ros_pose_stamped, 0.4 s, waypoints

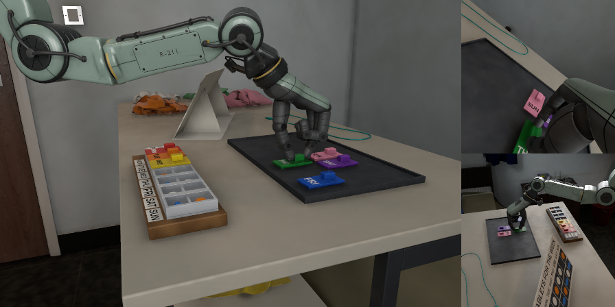R 718 -138 34, 1 0 -100, 100 10 0, 6, tips 20 39 148, 21 76 150, 8 52 86, -14 48 77. Base. Camera 448 -745 230, 20 94 -29, 98 -22 -3
pose: {position: {x: 0.7181, y: -0.1377, z: 0.0341}, orientation: {x: 0.672, y: 0.740, z: 0.001, w: 0.003}}
gripper: {position: 0.0062}
thumb: {thumb_x: 0.0198, thumb_y: 0.0390, thumb_z: 0.1482}
index: {index_x: 0.0208, index_y: 0.0763, index_z: 0.1497}
middle: {middle_x: 0.0082, middle_y: 0.0524, middle_z: 0.0860}
ring: {ring_x: -0.0138, ring_y: 0.0483, ring_z: 0.0766}
base: {forward: 0.0000, left: 0.0000, turn_left: 0.000}

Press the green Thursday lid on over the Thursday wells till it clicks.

pose: {position: {x: 0.6837, y: -0.1447, z: 0.0754}, orientation: {x: 0.672, y: 0.740, z: 0.001, w: -0.002}}
gripper: {position: 0.0000}
thumb: {thumb_x: 0.0198, thumb_y: 0.0470, thumb_z: 0.1463}
index: {index_x: 0.0218, index_y: 0.0682, index_z: 0.1477}
middle: {middle_x: 0.0082, middle_y: 0.0528, middle_z: 0.0821}
ring: {ring_x: -0.0138, ring_y: 0.0493, ring_z: 0.0736}
base: {forward: 0.0000, left: 0.0000, turn_left: -0.001}
